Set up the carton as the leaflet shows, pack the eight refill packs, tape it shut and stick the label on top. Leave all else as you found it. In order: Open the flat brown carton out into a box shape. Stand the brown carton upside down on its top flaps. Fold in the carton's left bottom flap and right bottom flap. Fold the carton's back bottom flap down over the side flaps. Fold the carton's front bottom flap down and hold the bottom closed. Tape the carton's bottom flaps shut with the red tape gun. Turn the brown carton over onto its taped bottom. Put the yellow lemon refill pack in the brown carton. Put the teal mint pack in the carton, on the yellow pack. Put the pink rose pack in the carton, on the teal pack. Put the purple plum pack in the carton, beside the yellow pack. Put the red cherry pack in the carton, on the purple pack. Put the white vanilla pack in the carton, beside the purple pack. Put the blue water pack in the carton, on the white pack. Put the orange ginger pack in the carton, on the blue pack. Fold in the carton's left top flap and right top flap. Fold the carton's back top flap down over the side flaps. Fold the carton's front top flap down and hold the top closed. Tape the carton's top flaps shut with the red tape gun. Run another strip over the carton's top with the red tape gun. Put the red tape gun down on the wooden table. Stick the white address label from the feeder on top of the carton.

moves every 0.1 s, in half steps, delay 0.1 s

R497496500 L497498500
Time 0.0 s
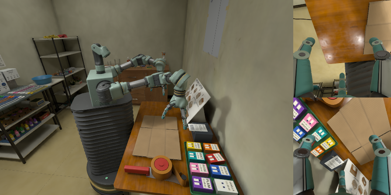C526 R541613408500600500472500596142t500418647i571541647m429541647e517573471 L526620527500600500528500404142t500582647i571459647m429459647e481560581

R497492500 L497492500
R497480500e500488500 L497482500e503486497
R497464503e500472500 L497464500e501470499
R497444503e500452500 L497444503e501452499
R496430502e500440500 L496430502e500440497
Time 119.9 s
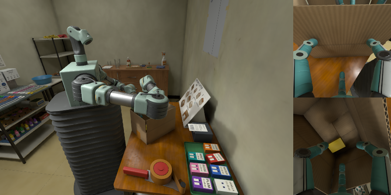C526 R500626442500600500460500408080t500452647i542524647m459524647e508569372 L488642476548553430443458430135t500575647i566462646m435462647e415619570

R624430446498476496500
R633460413498468493500
R632488388498460490500
R631508373497454489500
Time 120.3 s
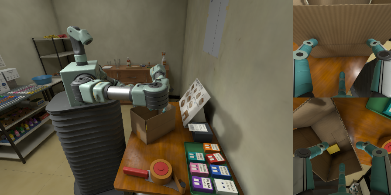C526 R521611434502600499472500404080t500452647i542524647m459524647e505555363 L488642476548553430443457430135t500575647i566462646m435462647e415619570

R625530368497452489500
R622548368494452489500
R620562371494452489500
R618572372494452489500
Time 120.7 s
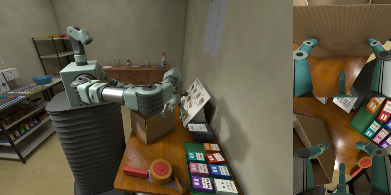C526 R541616413508600499497499400080t500452647i542524647m459524647e500556353 L488642476548553430443458429135t500575647i566462646m435462647e415619570

R617576374492450488500
R616578375492452488500
R603584386491456489500
R590590400493464490500
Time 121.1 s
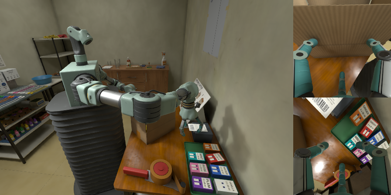C526 R558627396513599499520496402080t500452647i542524647m459524647e498560350 L488642476548553430443458429135t500575647i566462646m435462647e415619570

R564596431495474493500
R539596457497484494500
R518584481
R504566496
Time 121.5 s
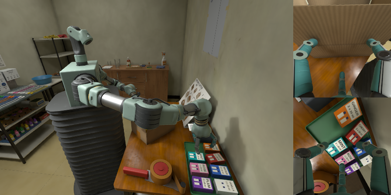C526 R571644382516599498536492407080t500452647i542524647m459524647e499570353 L488642476548553430443458429135t500575647i566462646m435462647e415619570

R500540500499498499500
hold
hold
hold
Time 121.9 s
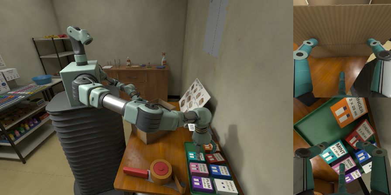C526 R571651381517599498537492408080t500452647i542524647m459524647e500573354 L488642476548553430443458429135t500575647i566462646m435462647e415619570

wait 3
R497496503
R496494504
hold
hold
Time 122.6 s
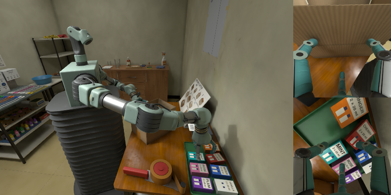C526 R571651382517599498537491408080t500452647i542524647m459524647e500573354 L488642476548553430443458429135t500575647i566462646m435462647e415619570

R497496500
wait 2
R497506500t500502499i497498499m503498499
R497516500500502500500t500508499i490494498m510494498
R496528499t500503499i496498499m504498499
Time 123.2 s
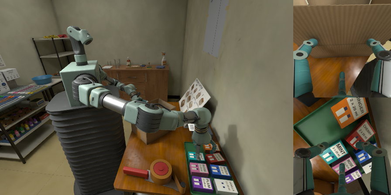C526 R571651382517599498537491408076t500454646i540523646m460523647e500573354 L488642476548553430443458429135t500575647i566462646m435462647e415619570

R497534500t500499500i501501500m498501500
R496532499500502500500t500496501i504503501
R497526500
R497516500
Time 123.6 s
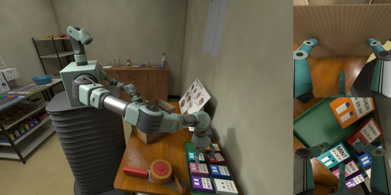C526 R571657382517599498536492407074t500454646i539523646m461522646e500576355 L488642476548553430443458429135t500575647i566462646m435462647e415619570

hold
hold
Ri501500501
Rm499501501
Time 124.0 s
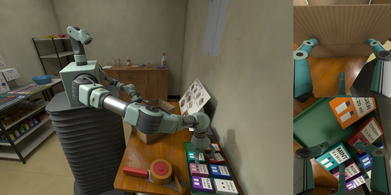C526 R571658382518598497536491407076t500454647i539524646m461523646e500577355 L488642476548553430443458430135t500575647i566462646m435462647e415619570

Ri501499501
Rt500511500m512493500
hold
Rm513493499
Rt500505499
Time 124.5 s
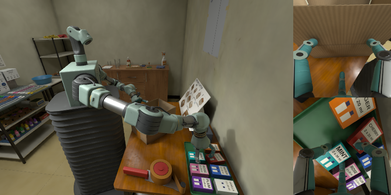C526 R571658382518598497536491407065t500461647i539523646m468519647e500577355 L488642476548553430443458430135t500575647i566462646m435462647e415619570

Rt500508498m507494498
Rt500510498m505492498
Rt500512497m504490497
Rt500513496m503488496
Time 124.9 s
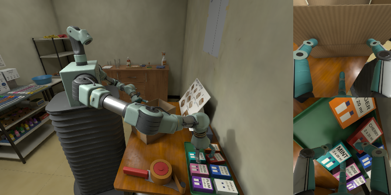C526 R571658382518598497536491407063t500463647i539523646m470520647e500577355 L488642476548553430443458430135t500575647i566462646m435462647e415619570

Rt500514496m502486496
hold
hold
R496490499
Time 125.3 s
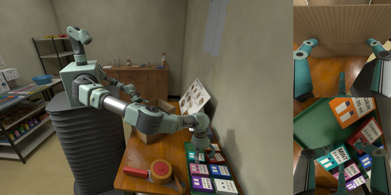C526 R571658382518598497536491407065t500467646i539523646m463519646e500577355 L488642476548553430443458430135t500575647i566462646m435462647e415619570

R496476502
R490446507
R482416516t500495501
R464384532501506501500t500492502
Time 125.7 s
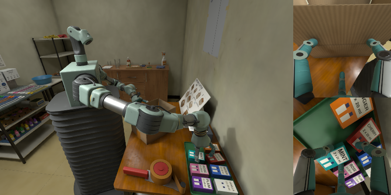C526 R571654382517599497536491407065t500467646i540523647m461518646e500575355 L488642476548553430443458429135t500575647i566462646m435462647e415619570

R447366552503512503500t500492501m510490497
R432356570504522504500t500499500m507495499
R421352582505530507500t500508498m505497499
R416352588506538508500t500517497m505498500
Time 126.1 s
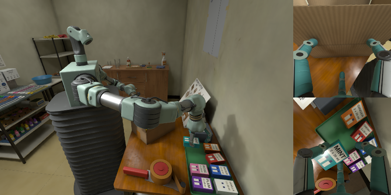C526 R563634390516599498530493405068t500455648i540523647m467513645e498565350 L488642476548553430443458429135t500575647i566462646m435462647e415619570

R411356592506542508500e506438514
R403370598507544510500t500507499e511444524
R395386607506544511500t500506499m507494499e517454535
R384410616506544511500t500507499m507495499
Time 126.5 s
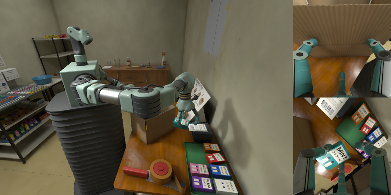C526 R550613404512599499508498400066t500463647i540523647m465518647e498555350 L488642476548553430443458430135t500575647i566462646m435462647e415619570

R374432624505544513500t500509498m507496499
R363458624503544511500t500510497m507496499
R356476617503544511500m507496499
R350496609502542510500
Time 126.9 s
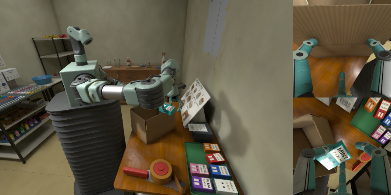C526 R530603424506600499484500401064t500465646i540523647m467521647e502550357 L488642476548553430443458430135t500575647i566462646m435462647e415619570

R348508599503540508500
R360516586503532508500
R384514569503524506500
R424508544502514504500
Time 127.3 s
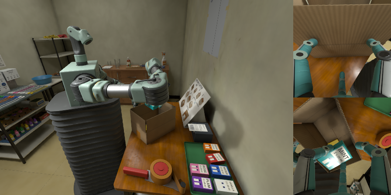C526 R507604439502600499464500407064t500467646i540523647m467523648e507552369 L488642476548553430443457430135t500575647i566462646m435462647e415619570

R460504523
hold
hold
hold
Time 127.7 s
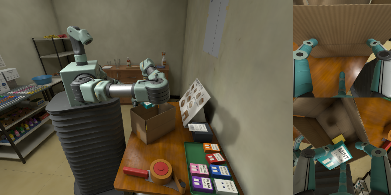C526 R500605443500600500460500408064t500467646i540523647m467523648e509555375 L488642476548553430443457430135t500575647i566462646m435462647e415619570

hold
hold
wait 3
R497526497
R496558496
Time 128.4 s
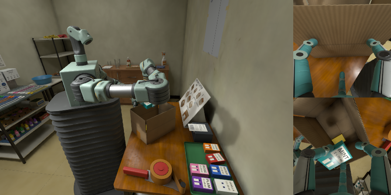C526 R500605443500600500460500408064t500467646i540523647m467523648e509555375 L488642476548553430443457430135t500575647i566462646m435462647e415619570

R494602495
R491628495
R486646492
R480650492e487610493
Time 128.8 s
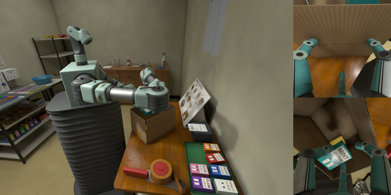C526 R500621443500600499460499408064t500467646i540523647m467523648e509563374 L488642476548553430443457430135t500575647i566462646m435462647e415619570

R473638494e484604496
R467622497e484590499
R470596500
R473574502
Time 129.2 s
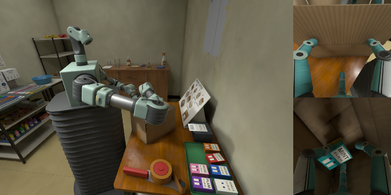C526 R496643442500600499460499408064t500467646i540523647m467523648e507579373 L488642476548553430443457430135t500575647i566462646m435462647e415619570

R482550505
R487534505
hold
hold
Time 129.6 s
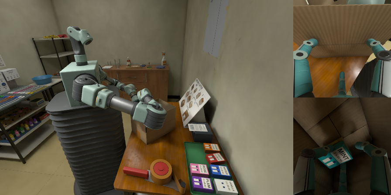C526 R493651443500600500460500408064t500467646i540523647m467523647e506586374 L488642476548553430443457430135t500575647i566462646m435462647e415619570

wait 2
Rt500499501m503496500
Rt500499500m500499500
R496498499t500499500i501501500m499501500
R497496500t500498499i503502500m497501500
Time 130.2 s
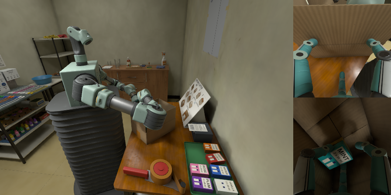C526 R493652443500600500460500408065t500465646i540523647m468523647e506587374 L488642476548553430443458430135t500575647i566462646m435462647e415619570

R499492499t500497500i504502500m496502500
R499490499t500489500i507504500m492503500
R499480499i503502500m493501500
R499466499i500500499m495499499
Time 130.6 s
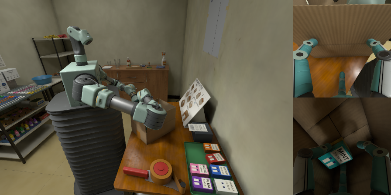C526 R493651443500600500460500408078t500458646i545526647m462526647e506586374 L488642476548553430443457430135t500575647i566462646m435462647e415619570

R501438499i496498499
R508410497t500499501i496498500
R517378497m500499500
R530358497
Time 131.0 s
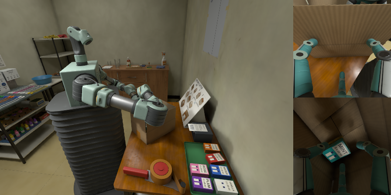C526 R494642443500600500460500408080t500453646i542524646m459524646e507582374 L488642476548553430443457430135t500575647i566462646m435462647e415619570

R549352497
R572360493500498500500
R594386475500494500500
R610414455500488497500
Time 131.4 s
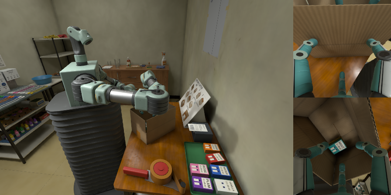C526 R502620442500600500461500408079t500453647i542524647m459524647e509566373 L488642476548553430443457430135t500575647i566462646m435462647e415619570

R616448419498478496500
R613474390498470493500
R608496369497464492500
R602512360497460492500
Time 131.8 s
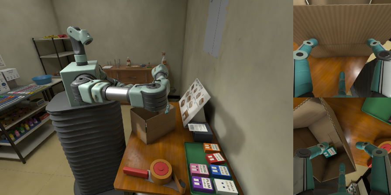C526 R521611430502600500472500404079t500453647i542524647m459524647e505556364 L488642476548553430443457430135t500575647i566462646m435462647e415619570

R599528358495458490500
R598542359495458490500
R598552359495458490500
R597558361495458490500
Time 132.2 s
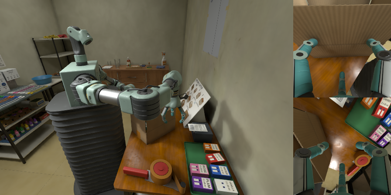C526 R537616408507600499494499400079t500453647i542524647m459524647e498556349 L488642476548553430443458430135t500575647i566462646m435462647e415619570

R597560361495458490500
R595560362494458489500
R597560363493460490500
R593562368493460490500
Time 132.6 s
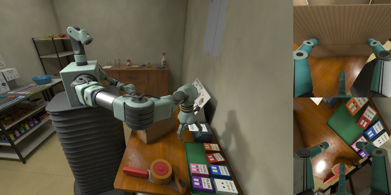C526 R553626386512599499516497401079t500453647i542524647m459524647e492559342 L488642476548553430443458429135t500575647i566462646m435462647e415619570

R583568381493466490500
R568578400494470492500
R547584432495480493500
R527586459
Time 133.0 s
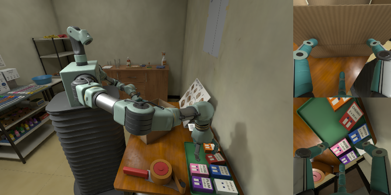C526 R567639366516599498535493407079t500453647i542524647m459524647e493566342 L488642476548553430443458429135t500575647i566462646m435462647e415619570

R512574484
R501560496499498499500
R499536501
hold
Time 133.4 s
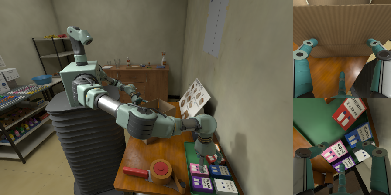C526 R569649363517599498537492407079t500453647i542524647m459524647e494571344 L488642476548553430443458429135t500575647i566462646m435462647e415619570

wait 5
R496496502
hold
R496494502
hold
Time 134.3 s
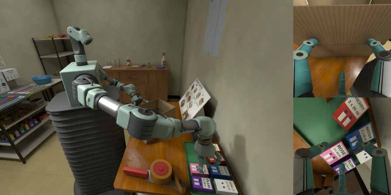C526 R569651364517599498537491408079t500453647i542524647m459524647e494572345 L488642476548553430443458429135t500575647i566462646m435462647e415619570

hold
hold
R499506499t500501500i499500500m501499500
R496516496t500505499i494497499m506497499
R497528494t500501500i499500500m501500500
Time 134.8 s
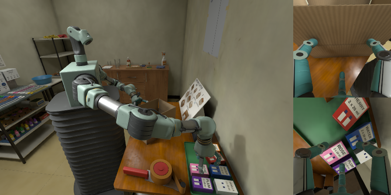C526 R569651363517599498537491408078t500453647i541524647m459523647e494572345 L488642476548553430443458429135t500575647i566462646m435462647e415619570

R496532496
R497532497i501501500m498501500
R496526499t500499500m499500500
R496516499
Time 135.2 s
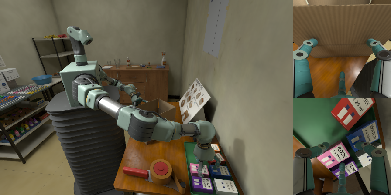C526 R568657363517599498537492408075t500454647i539523647m461523646e494576346 L488642476548553430443458429135t500575647i566462646m435462647e415619570

R497506500
hold
Ri501500501
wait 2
Rt500510500m512493500
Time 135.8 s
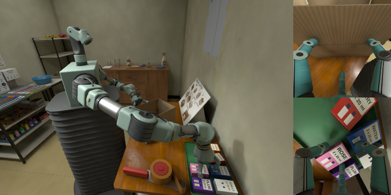C526 R569658363518598498537491408075t500454647i539523646m461522646e494576346 L488642476548553430443458429135t500575647i566462646m435462647e415619570

Rm512494500
Rm512494500
Rt500506500
Rt500508499m505494499
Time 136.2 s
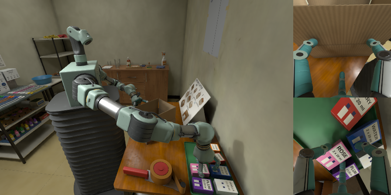C526 R569658363518598498537491408065t500461647i539523646m470520647e494576346 L488642476548553430443458430135t500575647i566462646m435462647e415619570

Rt500511498m504492498
Rt500513497m503490497
Rt500514495m502489496
Rt500513495m502487497
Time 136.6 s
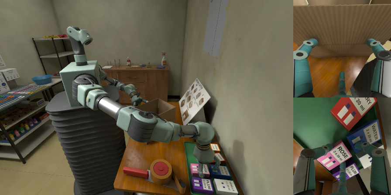C526 R569658363518598498537491408064t500465647i539523646m468521647e494576346 L488642476548553430443458430135t500575647i566462646m435462647e415619570

hold
hold
hold
R497492500
